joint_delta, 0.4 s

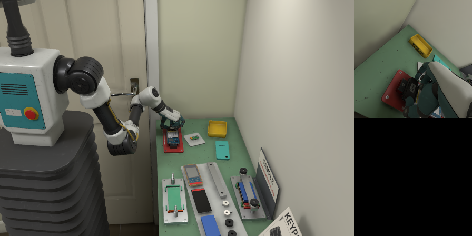R joints 7 14 89 -23 -90 78, 412 -423 33, 0 0 -100, 16 -99 0, 29, tips 16 17 108, 16 77 108, 6 44 66, -10 41 59, -22 40 54. Torso joints 458. Base. Camera -948 -572 986, 83 8 -55, 10 -100 1

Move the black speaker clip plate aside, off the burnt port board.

R500502508502492497485t501519493i503482493m500500499r499501499l500501499 B500500500
